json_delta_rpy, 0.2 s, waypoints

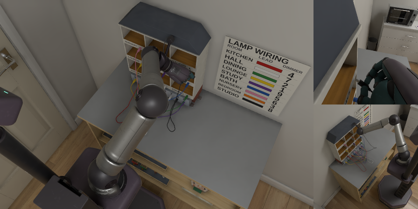R 641 -40 293, 50 -6 -87, -12 -99 0, 0, tips 20 36 106, 19 56 108, 7 45 63, -10 43 56, -22 42 51. Base. Camera -88 -370 1327, 43 30 -85, 51 -86 -5

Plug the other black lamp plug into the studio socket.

{"arm": {"position": {"x": 2.6, "y": 0.5, "z": 0.7}, "rotation": {"roll": 0.0, "pitch": 0.1, "yaw": 0.0}, "thumb": {"thumb_x": 0.3, "thumb_y": 17.9, "thumb_z": -10.3}, "index": {"index_x": 4.0, "index_y": -17.4, "index_z": -12.7}, "middle": {"middle_x": 0.0, "middle_y": 0.0, "middle_z": 0.1}, "ring": {"ring_x": -0.1, "ring_y": -0.1, "ring_z": -0.3}, "little": {"little_x": 0.4, "little_y": 0.0, "little_z": 0.2}}}
